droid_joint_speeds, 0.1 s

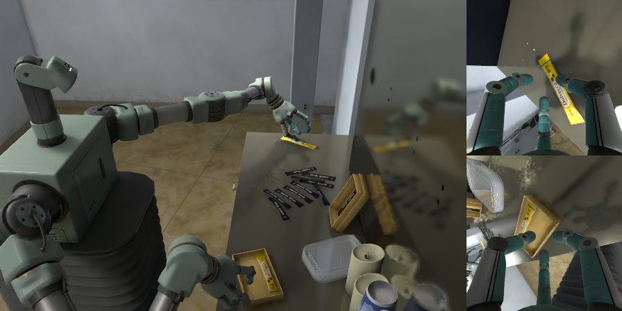R joints 46 40 -35 125 -152 110 6, 489 -138 66, 37 44 -82, -84 -21 -50, 33, tips 0 -25 147, 21 12 147, -21 12 147. L joints 84 31 95 28 104 85 140, 656 631 49, 62 -9 -78, -51 -80 -31, 44, tips 0 30 147, 26 -15 147, -26 -15 147. Torso joints 270. Camera 572 -762 858, -11 83 -55, 99 11 -3

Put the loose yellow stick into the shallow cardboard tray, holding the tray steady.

[0.00, 0.00, 0.00, 0.00, 0.00, 0.00, 0.00, 0.77, 0.000, 0.000, 0.000, 0.000, 0.000, 0.000, 0.000, 0.000, 0.000, -0.05, 0.12, 0.02, -0.29, 0.04, -0.16, 0.18, 0.69, 0.000, 0.000, 0.000, 0.000, 0.000, 0.000, 0.000, 0.000, 0.000, 0.000]
